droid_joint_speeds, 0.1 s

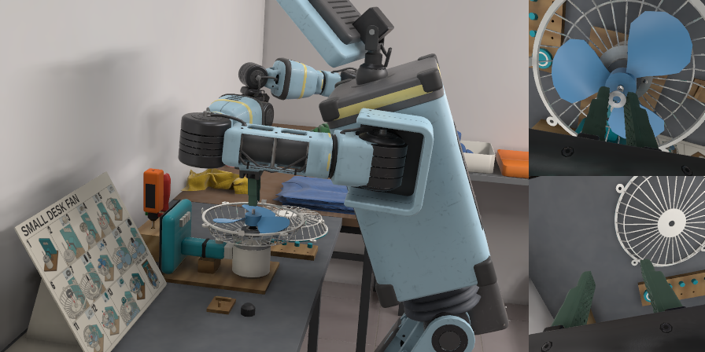R joints 121 75 -93 106 -86 96 -59, 441 -434 232, 0 -1 -100, -100 0 0, 52. L joints 115 14 -90 116 92 -81 -79, 343 -33 202, -1 -14 -99, 1 99 -14, 18. Torso joints 452. Base. Camera -1 1709 734, 18 -95 -26, -98 -19 5

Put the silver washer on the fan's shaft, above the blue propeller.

[0.00, 0.01, 0.00, 0.01, 0.00, 0.00, 0.00, 0.53, -0.09, 0.00, -0.08, 0.01, -0.12, 0.05, 0.02, 0.92, 0.000, 0.000, 0.000, 0.00]
